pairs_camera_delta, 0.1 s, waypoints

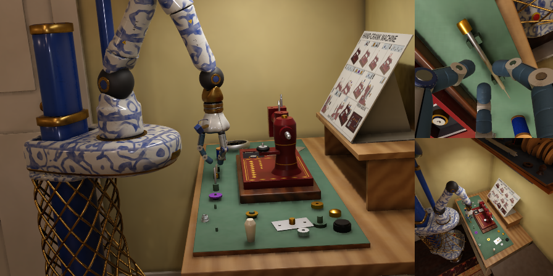R 29 65 1532, 7 97 23, -48 -17 86, 24, tips 0 -20 147, 17 10 146, -17 10 146. Base. Camera 482, -7 -97 -23

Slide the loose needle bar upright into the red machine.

position x=+0 y=+6 z=+1 rotation rx=+0.0 ry=+1.0 rz=-0.1 grip=-5 thumb thumb_x=+0 thumb_y=+5 thumb_z=+0 index index_x=-4 index_y=-2 index_z=+1 middle middle_x=+3 middle_y=-2 middle_z=+1 | base forward=+0 left=+0 turn_left=+0.0
